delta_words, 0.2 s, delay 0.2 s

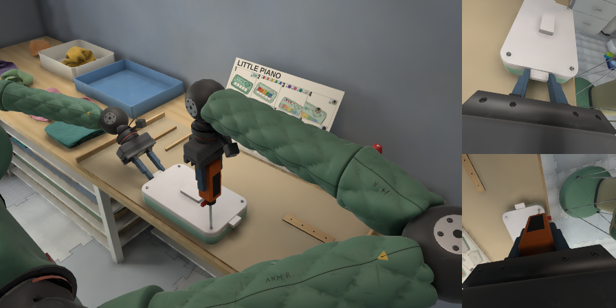R -44 584 691, 1 100 -1, -63 0 -78, 42. L -225 749 922, 64 57 -52, -63 0 -78, 36. Camera 802, 1 59 81, 100 -1 0

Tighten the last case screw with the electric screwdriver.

R down 10 near 1 tipaway 0 close 10 L right 0 tipaway 0 close 10
